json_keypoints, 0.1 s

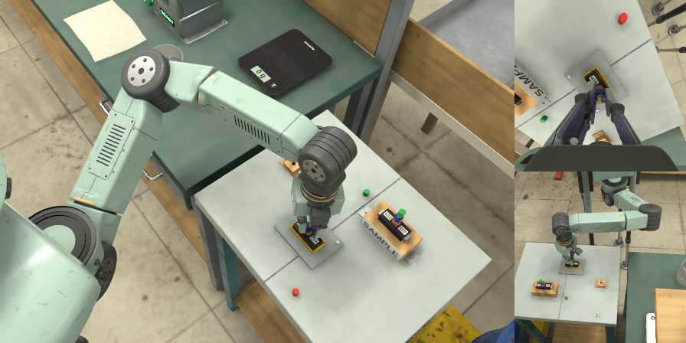R 559 -284 63, 0 0 -100, -64 77 0, 13. Base. Camera 181 -420 884, 43 30 -85, 59 -81 1
{"arm": {"points": [558.9, -284.1, 183.2, 569.6, -296.7, 63.2, 548.2, -271.0, 63.3]}, "base": [0.0, 0.0, 0.000]}

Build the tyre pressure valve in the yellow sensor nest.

{"arm": {"points": [558.5, -284.2, 183.4, 562.1, -297.6, 63.3, 555.1, -270.3, 63.4]}}
